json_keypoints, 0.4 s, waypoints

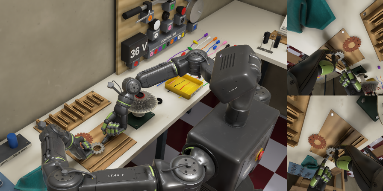R 483 108 90, 2 98 -21, -14 -20 -97, 0, tips 33 78 95, 29 111 120, 5 41 64, -10 37 59, -22 37 54. L 483 155 90, -7 -98 -21, 10 -22 97, 0, tips 32 -78 94, 29 -112 120, 5 -40 64, -10 -37 59, -22 -38 55. Base. Camera -211 768 1067, 47 -62 -63, -77 -64 5
{"right": {"points": [480.5, -9.8, 114.7, 484.1, 109.7, 99.7, 481.3, 105.6, 80.4], "thumb": [33.0, 78.1, 94.5], "index": [29.0, 111.1, 120.1], "middle": [5.2, 40.5, 64.0], "ring": [-9.9, 37.2, 59.1], "little": [-22.0, 37.5, 54.2]}, "left": {"points": [491.5, 272.0, 115.2, 483.7, 152.8, 99.9, 481.7, 157.1, 80.5], "thumb": [32.4, -77.8, 94.2], "index": [28.6, -112.0, 120.5], "middle": [5.3, -40.2, 63.7], "ring": [-9.7, -37.4, 58.8], "little": [-22.1, -37.5, 54.7]}, "base": [0.0, 0.0, 0.000]}

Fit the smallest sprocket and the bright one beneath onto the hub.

{"right": {"points": [480.7, -8.1, 135.8, 484.1, 111.5, 121.8, 481.3, 107.6, 102.3], "thumb": [32.8, 78.2, 94.1], "index": [28.7, 107.2, 122.2], "middle": [5.2, 39.7, 63.9], "ring": [-10.0, 37.4, 59.7], "little": [-21.8, 37.5, 54.1]}, "left": {"points": [490.0, 271.4, 136.0, 483.2, 152.0, 121.7, 481.0, 156.3, 101.4], "thumb": [32.3, -77.7, 94.2], "index": [28.5, -106.4, 122.4], "middle": [5.4, -40.1, 64.4], "ring": [-9.5, -37.7, 59.2], "little": [-21.6, -37.0, 55.2]}, "base": [0.0, 0.1, 0.000]}
